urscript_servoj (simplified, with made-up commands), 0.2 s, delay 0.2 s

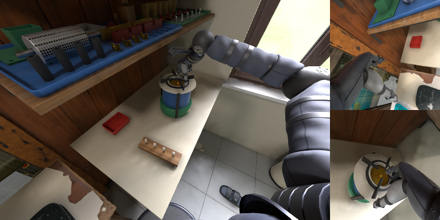R joints 96 47 -85 93 68 -74 47, 636 -230 267, 0 0 -100, 100 2 0, 61, tips 15 -5 125, 16 99 126, 6 44 74, -10 40 66, -21 39 59. L joints 125 94 -63 124 105 -110 33, 300 399 432, 0 0 -100, -100 0 0, 96, tips 15 12 123, 21 -106 124, 4 -106 125, -13 -107 122, -28 -104 102. Torso joints 679. Base. Head -13 46. Camera 129 -19 592, 68 -16 -72, -23 -97 0
right: servoj([1.6812, 0.8245, -1.4767, 1.6214, 1.1946, -1.2858, 0.8132])
right: rq_move(93)
right: set_thumb([0.015, -0.005, 0.125])
right: set_index([0.016, 0.099, 0.126])
right: set_middle([0.006, 0.044, 0.074])
right: set_ring([-0.010, 0.040, 0.066])
right: set_little([-0.021, 0.039, 0.059])
left: servoj([2.1807, 1.6358, -1.0971, 2.1655, 1.8295, -1.9286, 0.5779])
left: rq_move(0)
left: set_thumb([0.015, 0.012, 0.123])
left: set_index([0.021, -0.106, 0.124])
left: set_middle([0.004, -0.106, 0.125])
left: set_ring([-0.013, -0.107, 0.122])
left: set_little([-0.028, -0.104, 0.102])
set_torso([0.679])
set_base([0.000, 0.000, 0.0000])
set_head([-0.2348, 0.7976])

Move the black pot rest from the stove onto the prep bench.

right: servoj([1.6567, 0.8340, -1.5025, 1.6361, 1.1692, -1.2469, 0.8352])
right: rq_move(108)
right: set_thumb([0.015, 0.001, 0.125])
right: set_index([0.016, 0.092, 0.126])
right: set_little([-0.021, 0.039, 0.060])
left: servoj([2.1816, 1.6319, -1.0957, 2.1623, 1.8298, -1.9315, 0.5788])
set_torso([0.678])
set_base([0.000, 0.000, 0.0001])
set_head([-0.2328, 0.7976])
